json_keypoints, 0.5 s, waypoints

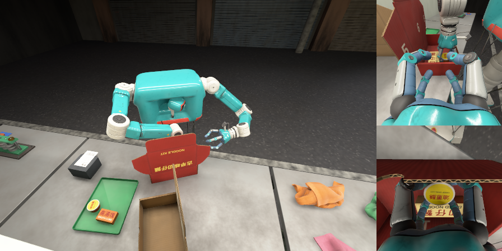R 332 -9 814, 1 1 -100, 68 73 1, 47, tips 0 -30 123, 30 0 123, 0 31 123, -30 0 123. L 365 170 951, 1 -98 -22, -71 -16 68, 44, tips 0 28 123, 29 0 123, 0 -29 123, -29 0 123. Base. Camera 1025 -80 1619, -77 16 -62, 21 98 -1
{"right": {"points": [331.1, -10.4, 934.4, 309.0, -33.5, 814.0, 354.9, 15.6, 814.9], "thumb": [0.0, -29.9, 122.7], "index": [30.3, 0.0, 122.6], "middle": [0.0, 30.8, 122.9], "ring": [-30.4, 0.0, 123.0]}, "left": {"points": [363.5, 286.8, 976.4, 342.3, 164.6, 972.2, 387.6, 174.7, 928.9], "thumb": [0.0, 28.2, 122.9], "index": [28.7, 0.0, 123.1], "middle": [0.0, -28.7, 123.0], "ring": [-29.1, 0.0, 122.7]}, "base": [0.0, 0.0, 0.000]}

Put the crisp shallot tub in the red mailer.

{"right": {"points": [331.3, -10.6, 920.5, 308.7, -34.1, 800.0, 355.8, 16.2, 801.1], "thumb": [0.0, -32.0, 122.7], "index": [31.4, 0.0, 122.6], "middle": [0.0, 31.8, 122.9], "ring": [-31.3, 0.0, 122.9]}, "left": {"points": [363.5, 286.7, 976.3, 342.5, 164.6, 972.0, 387.4, 174.6, 929.1], "thumb": [0.0, 28.3, 122.9], "index": [28.0, 0.0, 122.8], "middle": [0.0, -28.1, 122.5], "ring": [-29.6, 0.0, 123.0]}, "base": [-0.2, 0.0, 0.000]}
